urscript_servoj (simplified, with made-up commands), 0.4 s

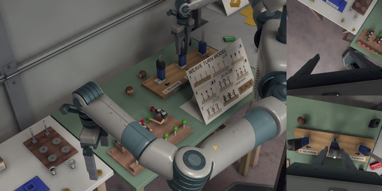R joints 78 85 -93 107 -95 76 60, 455 -569 136, 0 0 -100, -61 -80 0, 54. L joints 101 56 -84 87 -85 105 -147, 629 427 380, 0 0 -100, 0 -100 0, 128. Torso joints 781. Base. Camera 304 1227 1357, 16 -74 -65, -98 -17 -5
right: servoj([1.3570, 1.4847, -1.6160, 1.8659, -1.6654, 1.3269, 1.0448])
right: rq_move(148)
left: servoj([1.7566, 0.9702, -1.4634, 1.5195, -1.4759, 1.8343, -2.5730])
left: rq_move(0)
set_torso([0.781])
set_base([0.000, 0.000, 0.0000])

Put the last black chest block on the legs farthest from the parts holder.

right: servoj([1.3688, 1.4899, -1.6034, 1.8725, -1.6566, 1.3503, 1.0437])
set_base([0.000, 0.000, -0.0002])
